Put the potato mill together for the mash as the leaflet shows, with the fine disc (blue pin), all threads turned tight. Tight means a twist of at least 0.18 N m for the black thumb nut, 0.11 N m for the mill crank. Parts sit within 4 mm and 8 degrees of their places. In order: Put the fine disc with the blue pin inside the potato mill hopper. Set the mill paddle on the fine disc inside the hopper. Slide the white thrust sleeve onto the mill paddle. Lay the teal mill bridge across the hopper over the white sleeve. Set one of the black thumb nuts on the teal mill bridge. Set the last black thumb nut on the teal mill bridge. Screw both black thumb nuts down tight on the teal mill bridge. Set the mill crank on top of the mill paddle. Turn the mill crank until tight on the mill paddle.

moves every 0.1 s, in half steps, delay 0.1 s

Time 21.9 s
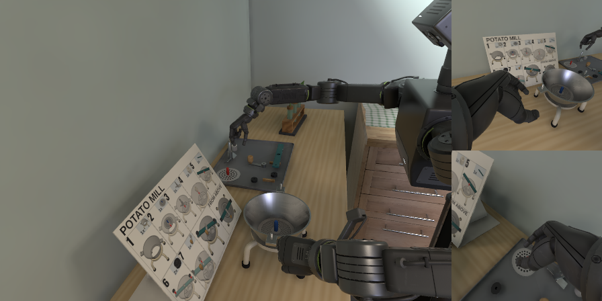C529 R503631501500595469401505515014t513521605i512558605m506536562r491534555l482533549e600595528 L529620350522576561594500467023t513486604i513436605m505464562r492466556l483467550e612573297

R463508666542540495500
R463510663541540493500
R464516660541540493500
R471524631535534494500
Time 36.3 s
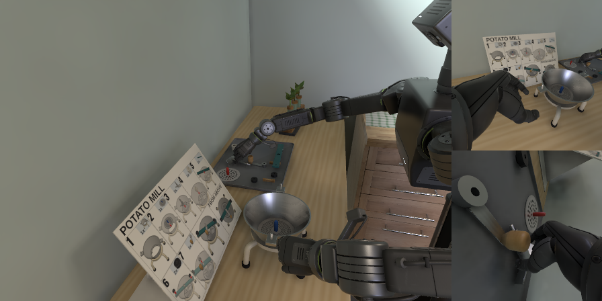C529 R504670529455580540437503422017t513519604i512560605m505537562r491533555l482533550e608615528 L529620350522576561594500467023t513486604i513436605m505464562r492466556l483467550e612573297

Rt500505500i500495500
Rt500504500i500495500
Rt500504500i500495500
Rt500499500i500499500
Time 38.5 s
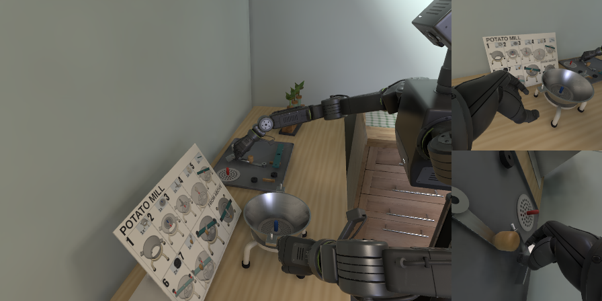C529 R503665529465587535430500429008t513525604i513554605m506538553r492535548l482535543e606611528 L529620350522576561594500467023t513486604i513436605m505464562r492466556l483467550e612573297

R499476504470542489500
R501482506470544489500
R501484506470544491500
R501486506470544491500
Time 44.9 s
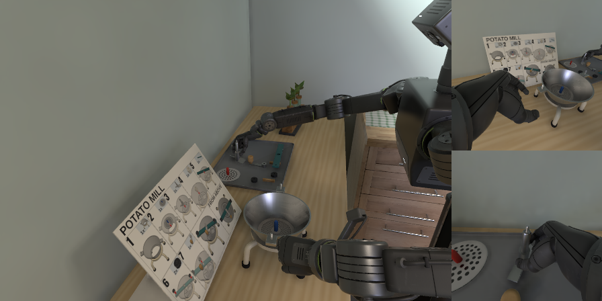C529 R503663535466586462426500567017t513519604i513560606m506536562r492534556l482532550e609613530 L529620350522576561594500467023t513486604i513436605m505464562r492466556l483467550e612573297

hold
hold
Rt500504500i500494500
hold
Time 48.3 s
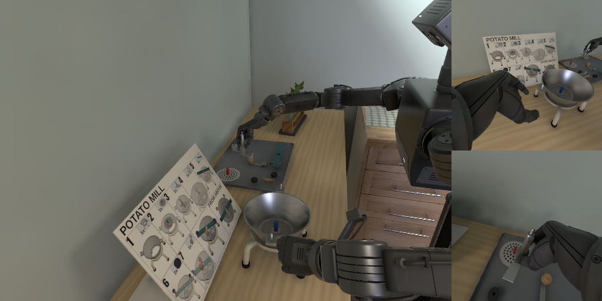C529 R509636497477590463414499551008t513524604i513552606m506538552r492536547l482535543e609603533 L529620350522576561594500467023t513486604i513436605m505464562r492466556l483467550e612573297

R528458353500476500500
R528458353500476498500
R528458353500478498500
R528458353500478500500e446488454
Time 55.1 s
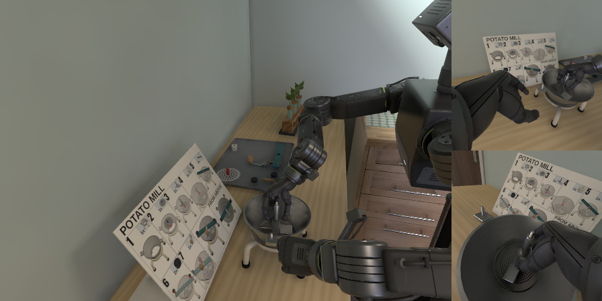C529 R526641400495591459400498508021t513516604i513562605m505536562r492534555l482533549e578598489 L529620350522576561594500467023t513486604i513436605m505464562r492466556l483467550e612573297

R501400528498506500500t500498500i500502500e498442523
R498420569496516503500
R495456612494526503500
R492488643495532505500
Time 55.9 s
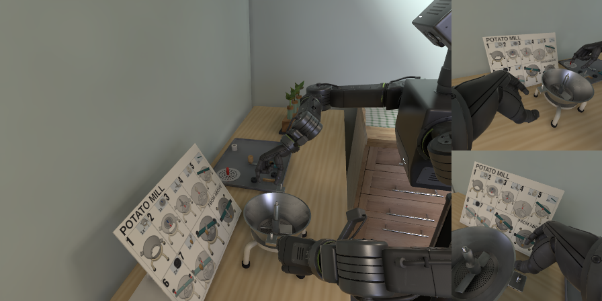C529 R523630432481588457406495533023t513514604i512564605m505536562r492534555l482533550e587594512 L529620350522576561594500467023t513486604i513436605m505464562r492466556l483467550e612573297

R492534670495538505500e575522593
R490534670495538505500e577522584
R490534668495538505500e578520576
R490532668495538505500e576516566
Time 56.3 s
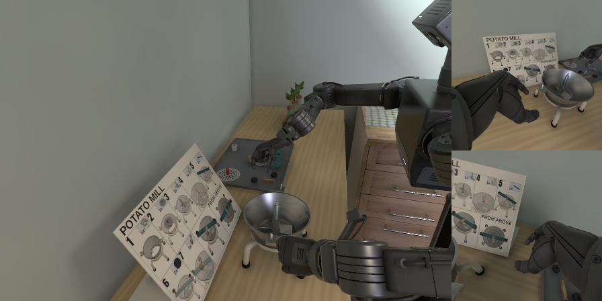C529 R521635458470586459414494551023t513514604i512564605m505536562r492534555l482533550e598598526 L529620350522576561594500467023t513486604i513436605m505464562r492466556l483467550e612573297

R492532668493540505500e575516558
R492532668493540505500e571514551
R492534668493540505500e569512545
R490532668495538505500e563510538
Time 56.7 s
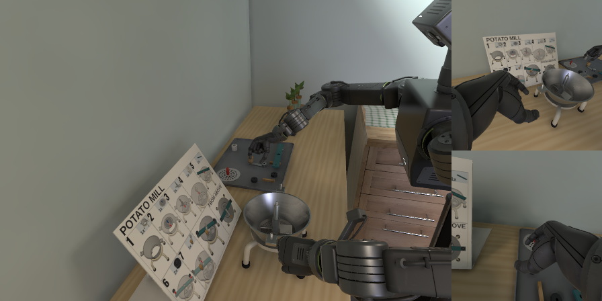C529 R519640483460584463426495567023t513514604i512564605m505536562r492534555l482533550e610600535 L529620350522576561594500467023t513486604i513436605m505464562r492466556l483467550e612573297

R490534668495538505500e556508531
R490532668495538505500e549508524
R490532668493540505500e542508519
R492532668493540505500e533508515
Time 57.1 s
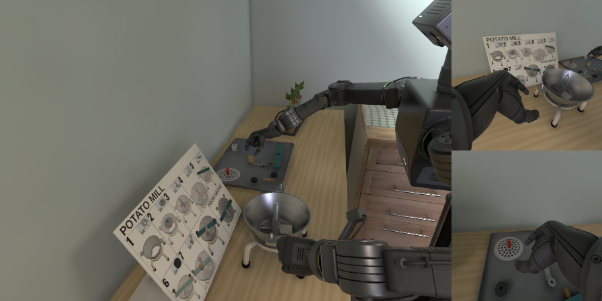C529 R517646509451582469441496581023t513514604i512564605m505536562r492534555l482533550e618601539 L529620350522576561594500467023t513486604i513436605m505464562r492466556l483467550e612573297

R490532668493540505500e524512508
R492532666495538505500e513510504
R490532666495538505500e504510499
R490532666495540507500e491512493
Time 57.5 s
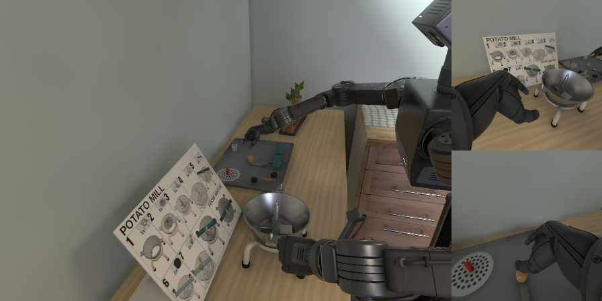C529 R514651535444579476459498591023t513514604i512564605m505536562r492534555l482533550e621602541 L529620350522576561594500467023t513486604i513436605m505464562r492466556l483467550e612573297

R487534662495540507500e482512487
R484536655495538507500
R481538625497530505500
R475538579498520502500
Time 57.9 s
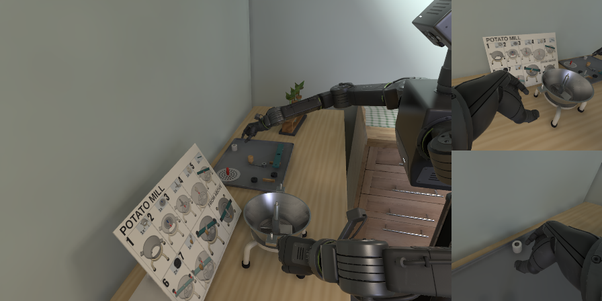C529 R512656559438577485477500597023t513514604i512564605m505536562r492534555l482533550e618605538 L529620350522577561594500467023t513486604i513436605m505464562r492466556l483467550e612573297

R478532538
R484522511
hold
hold
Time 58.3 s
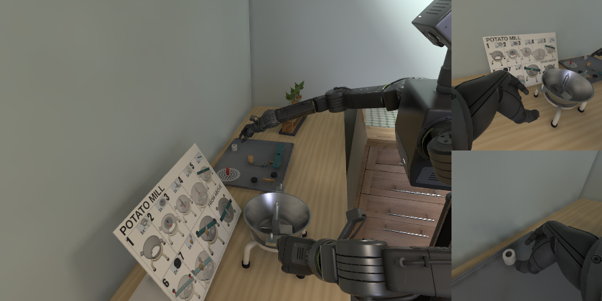C529 R509661564437577488481500598023t513514604i512564605m505536562r492534555l482533550e613607535 L529620350522576561594500467023t513486604i513436605m505464562r492466556l483467550e612573297

hold
hold
R489510496
R476522492
R464536490
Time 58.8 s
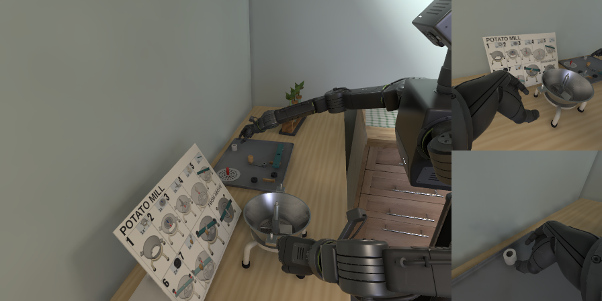C529 R508661564437577488482500598023t513514604i512564605m505536562r492534555l482533550e611608533 L529620350522576561594500467023t513486604i513436605m505464562r492466556l483467550e612573297

R460542491
R466538492500502502500
R477530494
R487518496
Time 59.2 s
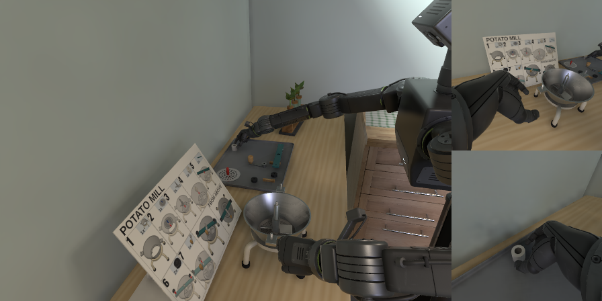C529 R502668562437577488482500598023t513514604i512564605m505536562r492534555l482533550e603611525 L529620350522576561594500467023t513486604i513436605m505464562r492466556l483467550e612573297

hold
R500502498500500500500
Rt500503500i500498500
Rt500505500i500496500
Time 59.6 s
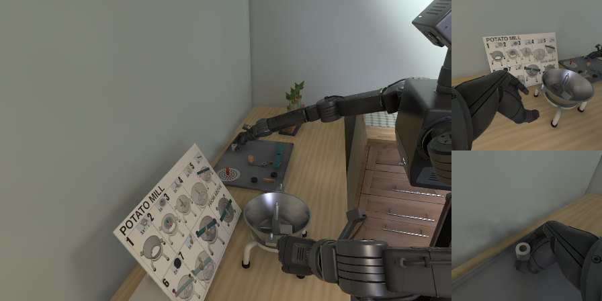C529 R500669562437576488482500598023t513514604i512564605m505536562r492534555l482533550e601612523 L529620350522576561594500467023t513486604i513436605m505464562r492466556l483467550e612573297

Ri500496500
Rt500504500i500496500
Rt500504500i500496500
Ri500496500
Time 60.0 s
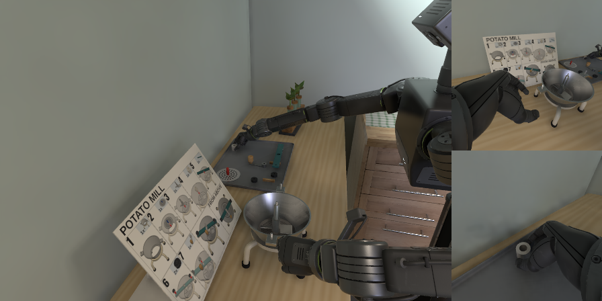C529 R500669562437577488482500598016t513520604i512560605m505536562r492534555l482533550e601612523 L529620350522576561594500467023t513486604i513436605m505464562r492466556l483467550e612573297

Rt500504500i500496500
Rt500504500i500496500
Rt500502500i501497500
Rt500507498i501492498m500500499r500500499l501500499
Rt501513496i502487496m500500497r500500497l501500498
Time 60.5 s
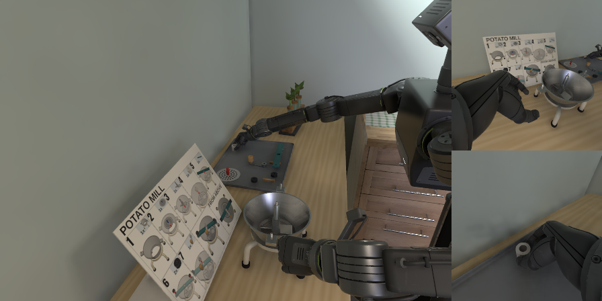C529 R500669562437577488482500598012t513522605i513558606m505536562r492534555l482533550e601612523 L529620350522576561594500467023t513486604i513436605m505464562r492466556l483467550e612573297

Rt501514496i502486496
Rt501515496i502486496m500500497l500500498
Rm500500497r500500498l500500498
Rr500500498
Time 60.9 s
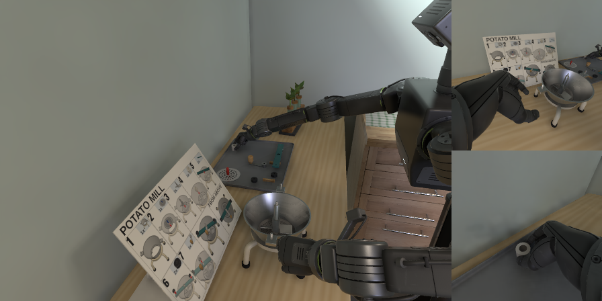C529 R500669562437577488482500598011t513523604i513556605m505536559r492534552l482533547e601612523 L529620350522576561594500467023t513486604i513436605m505464562r492466556l483467550e612573297

Rm500500497r500500498l500500498
hold
Rt502515496m500500498r500500498l500501498
hold
Rm500501498r500501498l500501498
hold
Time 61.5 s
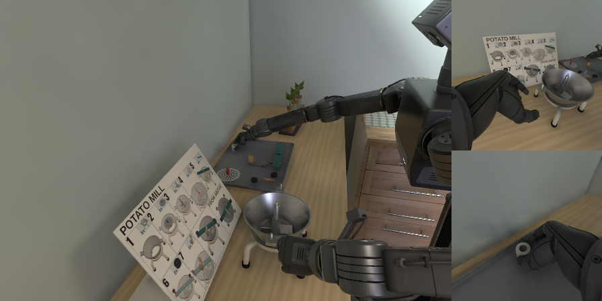C529 R500669562437577488482500598011t513523604i513557605m505537555r492534549l482534544e601612523 L529620350522576561594500467023t513486604i513436605m505464562r492466556l483467550e612573297

R502494500
R502476500
R503456493500498500500t502514496r499501499l500501500
R509440460500492500500
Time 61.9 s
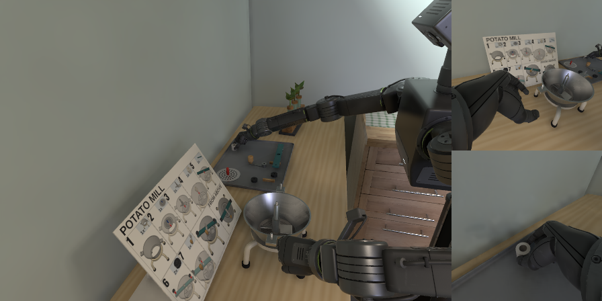C529 R500667562437577488482500598011t513523604i513557605m505538553r492535548l482535543e602611525 L529620350522576561594500467023t513486604i513436605m505464562r492466556l483467550e612573297

R515434422500484500500e550468554
R522436389500478500500e554470554
R526442368498474500500e546472545
R529448357498472500500
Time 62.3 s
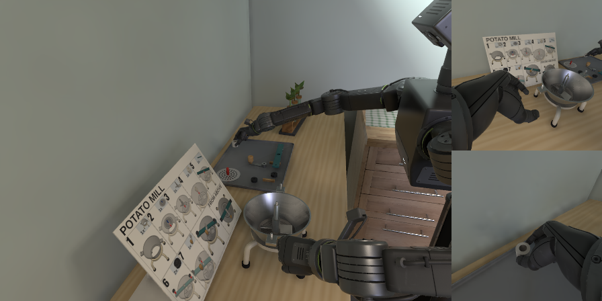C529 R502657548438577483473500596011t513523604i513556605m505538553r491535547l482535543e610607533 L529620350522576561594500467023t513486604i513436605m505464562r492466556l483467550e612573297

R528450353498470500500
R526452354500468498500
R526452354500468498500e510484510
R526452354500468498500e499484504
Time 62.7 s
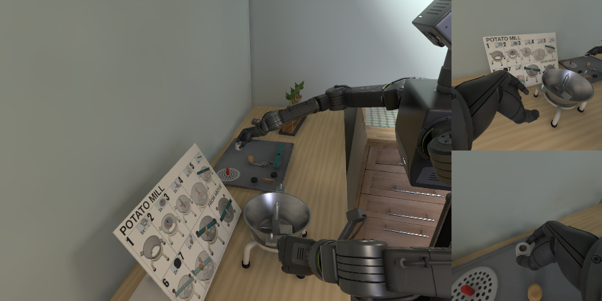C529 R506650526442577474459500591011t513523604i513556605m505538553r491535547l482535543e614604536 L529620350522576561594500467023t513486604i513436605m505464562r492466556l483467550e612573297

R526452354498470500500e492484499
R526452354498470500500e485486494
R526452352498470500500e478488490
R526454352498470498500e471488485
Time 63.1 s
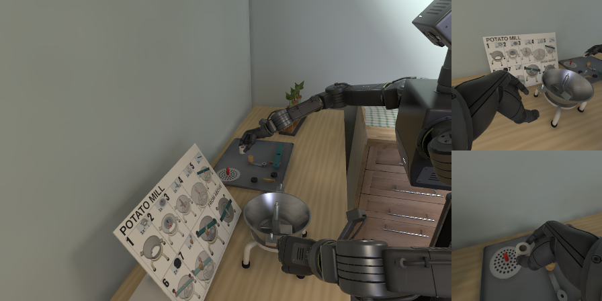C529 R510643503446577465446500584011t513523604i513556605m505538553r491535547l482535543e612602536 L529620350522576561594500467023t513486604i513436605m505464562r492466556l483467550e612573297

R526452352500470498500e464488480
R526452354500470498500e459488474
R526452354500470500500e454488469
R526450354498470500500e452486466
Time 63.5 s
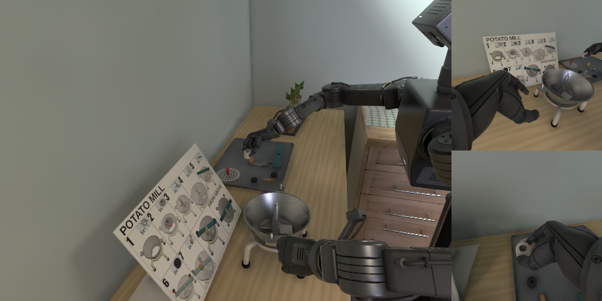C529 R513636480453577458434500575011t513523604i513556605m505538553r491535547l482535543e606600532 L529620350522576561594500467023t513486604i513436605m505464562r492466556l483467550e612573297

R526452354498470500500e446484458
R526452356500470500500
R526452356500470500500
R526452356500470498500
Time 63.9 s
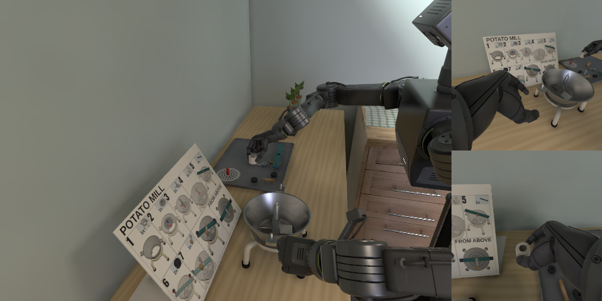C529 R517629458460577451423500564011t513523604i513556605m505538553r491535547l482535543e598598526 L529620350522576561594500467023t513486604i513436605m505464562r492466556l483467550e612573297

R526454354500470498500e438480433
R528460351500470498500e439482427
R528468351500472500500e440482419
R527476349498474500500e443482414
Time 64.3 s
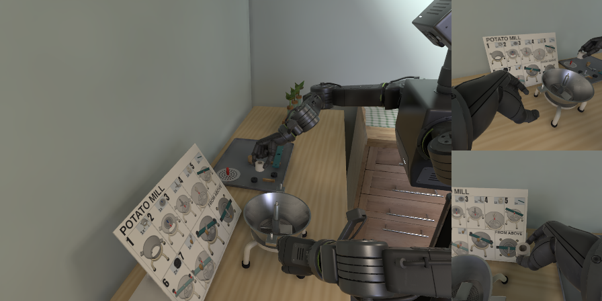C529 R521622435468578445414501551011t513523604i513556605m505538553r491535547l482535543e588595515 L529620350522576561594500467023t513486604i513436605m505464562r492466556l483467550e612573297

R527482349498474500500e444464406
R527488349498476500500e449468403
R526494356500476500500e454474396
R522504381500480500500e467492414
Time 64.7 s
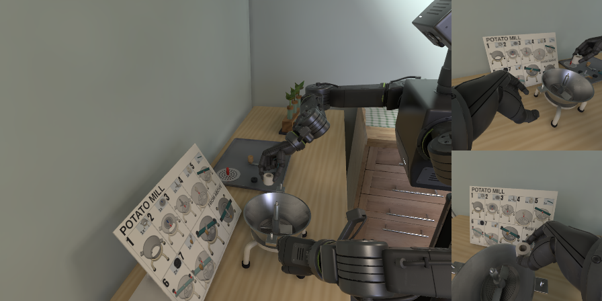C529 R524620412476577441408501540011t513523604i513556605m505538553r491535547l482535543e580591500 L529620350522576561594500467023t513486604i513436605m505464562r492466556l483467550e612573297

R518512414
R512512451
hold
hold
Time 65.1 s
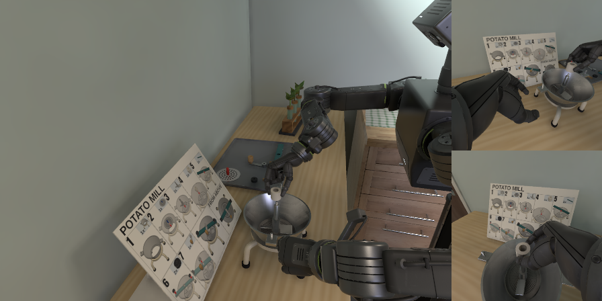C529 R526622400479577440406501534011t513523604i513556605m505538553r491535547l482535543e577591492 L529620350522576561594500467023t513486604i513436605m505464562r492466556l483467550e612573297

hold
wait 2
R504502501
R505506503498500502500
R505512503
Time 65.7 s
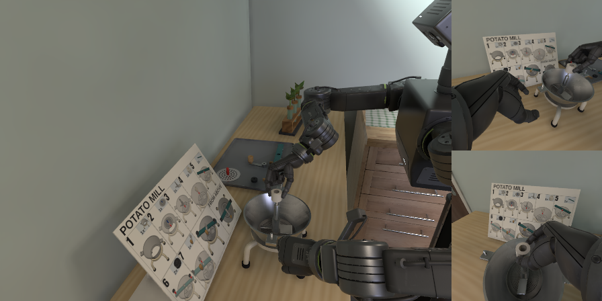C529 R527622400479577440406501534011t513523604i513556605m505538553r491535547l482535543e577592492 L529620350522576561594500467023t513486604i513436605m505464562r492466556l483467550e612573297

R505514503
R502514502
R502514502
R502514502
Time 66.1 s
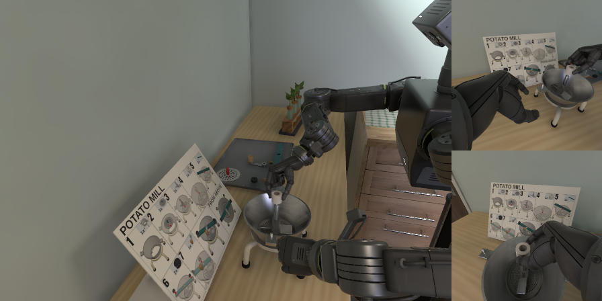C529 R527625400479577440406501534011t513523604i513556605m505538553r491535547l482535543e578594492 L529620350522576561594500467023t513486604i513436605m505464562r492466556l483467550e612573297

R504514501
R504512501
R504510501
R502510502
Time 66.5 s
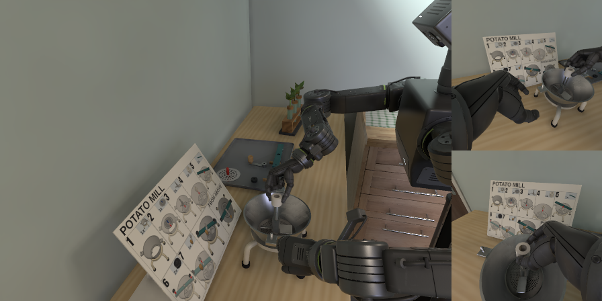C529 R527627400479577440406501534011t513523604i513556605m505538553r491535547l482535543e578595492 L529620350522576561594500467023t513486604i513436605m505464562r492466556l483467550e612573297

R502510502
R502512502
R502512502
R502514502
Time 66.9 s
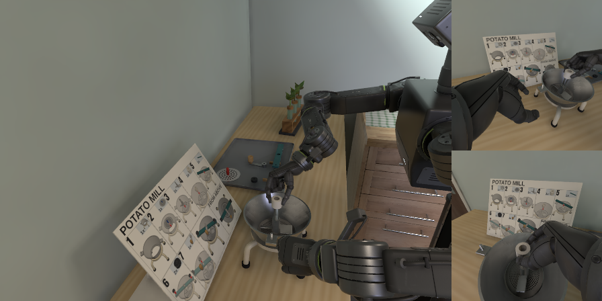C529 R527629400479577440406501534011t513523604i513556605m505538553r491535547l482535543e578596492 L529620350522576561594500467023t513486604i513436605m505464562r492466556l483467550e612573297

R502514502
R502514502
R502514502
R504514499e499502496
